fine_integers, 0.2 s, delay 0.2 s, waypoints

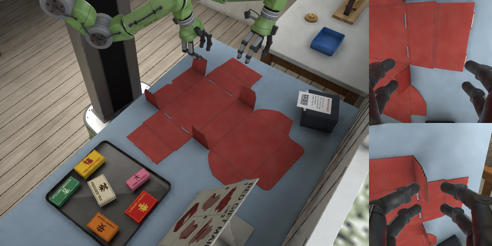R 383 131 110, 19 30 -94, -3 95 30, 28, tips 18 -22 146, 18 22 146, -18 22 146, -18 -22 146. L 540 248 122, 1 -34 -94, -3 94 -34, 100, tips 18 57 147, 18 -59 146, -18 -59 147, -18 59 147. Base. Camera 1061 -603 976, -43 42 -80, 69 73 1
38267,13138,11047,-4,29099,4460,2838,1836,-2212,14631,1842,2226,14631,-1842,2245,14636,-1842,-2235,14646,54031,24843,12210,-471,30884,-5465,9977,1810,5718,14650,1842,-5859,14638,-1842,-5855,14656,-1842,5869,14670,0,0,0

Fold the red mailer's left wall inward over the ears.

38202,13146,11020,-27,29224,4326,2859,1837,-2232,14635,1842,2262,14641,-1842,2237,14589,-1842,-2234,14599,54031,24840,12205,-470,30880,-5465,12610,1809,7372,14635,1842,-7364,14636,-1842,-7380,14619,-1842,7395,14633,1,-15,-10
